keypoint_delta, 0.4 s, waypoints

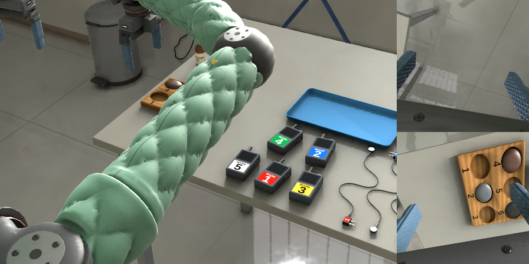R -197 846 1485, 1 100 0, 54 0 84, 110. L -487 752 1428, 0 100 0, -90 0 44, 110. Camera 1015, -4 60 80, 100 7 0

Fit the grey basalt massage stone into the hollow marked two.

done
